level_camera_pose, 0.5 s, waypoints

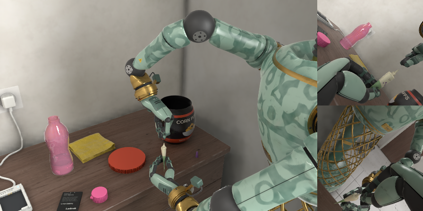R 12 447 684, 0 100 0, 67 0 -74, 0, tips 12 32 105, 15 41 105, 5 36 60. L 14 529 680, 11 -18 98, 99 -5 -12, 3, tips 12 -31 105, 18 -46 105, 3 -46 105. Camera 599, 0 46 89, 100 0 0
R503612421500600500567500426000t500500500i500500500m500500500 L503632420511482598599495488003t500500500i500500500m500500500

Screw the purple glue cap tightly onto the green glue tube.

R506612424501600500558500419000t500494500i499511502 L503632420511482598599496488000t502491497i499507497m500502499
